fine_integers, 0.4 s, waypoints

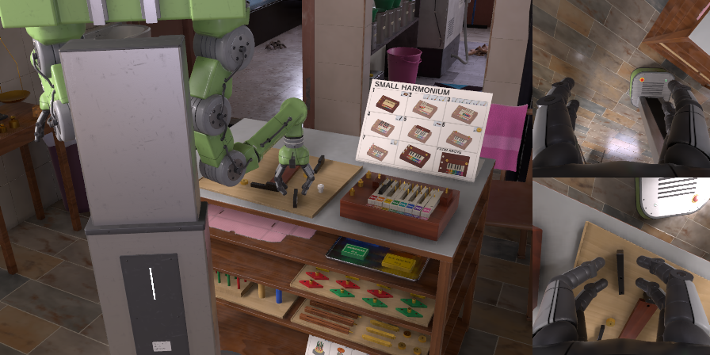R 283 -374 847, 0 0 -100, 10 99 0, 44, tips 18 -30 146, 18 30 146, -18 30 146, -18 -29 146. L 398 349 1011, 0 0 -100, 0 -100 0, 126, tips 18 74 147, 18 -74 147, -18 -74 147, -18 74 147. Base. Camera -1350 -281 1715, 89 0 -45, -2 -100 -4
28273,-37434,84694,1591,31357,26,4355,1797,-2985,14637,1842,2970,14643,-1842,2965,14620,-1842,-2936,14620,39822,34934,101086,-31407,10,18,12610,1843,7400,14658,1842,-7408,14653,-1842,-7408,14653,-1842,7407,14654,0,0,0

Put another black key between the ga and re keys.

28388,-37507,83993,1584,31356,25,3272,1797,-2185,14637,1842,2170,14643,-1842,2165,14620,-1842,-2136,14620,39841,34912,101088,-31405,11,3,12610,1843,7400,14658,1842,-7408,14653,-1842,-7408,14653,-1842,7407,14654,-11,-15,4
